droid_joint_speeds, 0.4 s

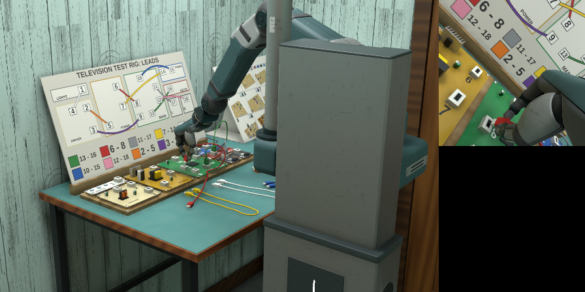R joints -78 62 81 -5 -10, 197 679 67, 12 8 -99, 8 99 9, 3, tips 17 34 124, 16 58 126, 7 45 63. Torso joints 695. Base. Camera -1162 -565 698, 74 60 -31, 63 -77 0

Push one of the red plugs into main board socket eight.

[0.00, 0.06, -0.16, 0.24, -0.10, 0.99, -0.001, -0.003, 0.000, 0.001, 0.003, 0.001, 0.000, -0.001, 0.003, 0.000, 0.000, 0.000, 0.000]
